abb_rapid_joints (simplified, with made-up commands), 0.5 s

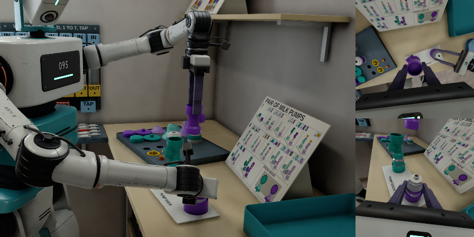R joints 66 27 -83 63 -45 54 -85, 542 19 63, -5 86 -50, 100 6 0, 53. L joints 105 32 -85 85 102 -104 80, 496 163 272, -1 0 -100, 42 -91 -1, 50. Torso joints 380. Base. Camera 714 -959 529, -23 94 -25, 97 24 3
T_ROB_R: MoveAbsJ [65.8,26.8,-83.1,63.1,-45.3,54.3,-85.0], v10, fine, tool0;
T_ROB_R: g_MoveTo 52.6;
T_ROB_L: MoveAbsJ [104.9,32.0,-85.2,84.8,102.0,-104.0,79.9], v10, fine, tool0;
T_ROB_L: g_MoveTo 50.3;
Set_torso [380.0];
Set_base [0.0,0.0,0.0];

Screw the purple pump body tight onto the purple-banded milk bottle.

T_ROB_R: MoveAbsJ [65.8,26.8,-83.1,63.2,-45.3,54.3,-84.9], v10, fine, tool0;
T_ROB_R: g_MoveTo 42.7;
T_ROB_L: MoveAbsJ [106.1,13.9,-86.1,67.1,101.6,-103.0,100.8], v300, fine, tool0;
T_ROB_L: g_MoveTo 40.2;
